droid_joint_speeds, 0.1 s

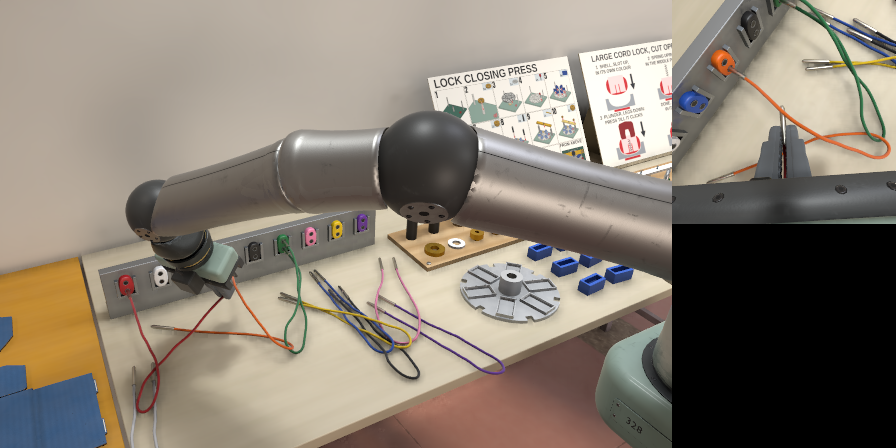R joints 21 68 -40 60 8 65 98, 482 -498 78, -39 -32 -87, -61 79 -1, 4. Torso joints 528. Camera 663 232 606, -40 -77 -49, -89 46 0

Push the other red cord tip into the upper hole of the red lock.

[-0.07, -0.18, 0.12, 0.05, -0.18, -0.46, -0.64, 1.00, 0.000]
